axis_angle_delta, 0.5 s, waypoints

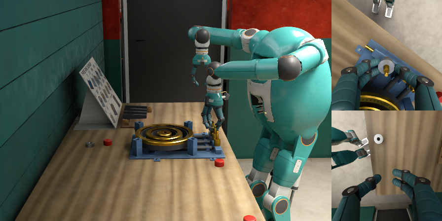R 326 -219 153, 1 0 -100, 94 -34 1, 24, tips 0 -21 146, 12 20 146, -12 19 147. L 462 180 64, 1 0 -100, -21 98 0, 30, tips 0 24 145, 12 -23 146, -12 -22 147. Base. Camera 1263 1697 628, -35 -89 -28, -93 36 0

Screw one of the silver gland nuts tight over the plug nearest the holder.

right position: 0.0 0.0 0.0; gripper: 2.4; thumb: 0.0 0.0 0.0; index: 0.0 0.0 0.0; middle: 0.0 0.0 0.0
left position: 0.0 0.0 -0.3; rotation: -0.02 0.06 -1.00 0.5; gripper: 1.1; thumb: 0.0 -2.4 -1.0; index: 0.0 1.8 -0.6; middle: 0.0 1.9 -0.7
base: 0.0 0.0 0.0
